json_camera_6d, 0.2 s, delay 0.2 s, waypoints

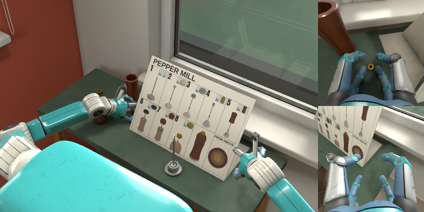R 269 170 1255, -2 -3 100, 72 69 3, 66, tips 0 -40 123, 40 0 123, 0 39 123, -39 0 123. L -104 10 1642, 61 5 79, 77 -26 -58, 34, tips 0 24 123, 24 0 123, 0 -24 123, -23 0 123. Camera 1121, 0 -75 -66
{"right": {"position": [0.269, 0.170, 1.255], "rotation": [0.695, -0.719, -0.006, 0.718, 0.695, 0.035], "gripper": 0.066, "thumb": [0.000, -0.040, 0.123], "index": [0.040, 0.000, 0.123], "middle": [0.000, 0.039, 0.123], "ring": [-0.039, 0.000, 0.123]}, "left": {"position": [-0.104, 0.010, 1.642], "rotation": [-0.176, -0.964, 0.200, 0.772, -0.262, -0.579], "gripper": 0.034, "thumb": [0.000, 0.024, 0.123], "index": [0.024, 0.000, 0.123], "middle": [0.000, -0.024, 0.123], "ring": [-0.023, 0.000, 0.123]}}

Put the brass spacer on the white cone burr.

{"right": {"position": [0.268, 0.170, 1.255], "rotation": [0.694, -0.720, -0.007, 0.720, 0.693, 0.028], "gripper": 0.065, "thumb": [0.000, -0.040, 0.123], "index": [0.040, 0.000, 0.123], "middle": [0.000, 0.039, 0.123], "ring": [-0.040, 0.000, 0.123]}, "left": {"position": [-0.105, 0.009, 1.640], "rotation": [-0.168, -0.964, 0.207, 0.775, -0.259, -0.577], "gripper": 0.034, "thumb": [0.000, 0.024, 0.123], "index": [0.023, 0.000, 0.123], "middle": [0.000, -0.023, 0.123], "ring": [-0.023, 0.000, 0.123]}}
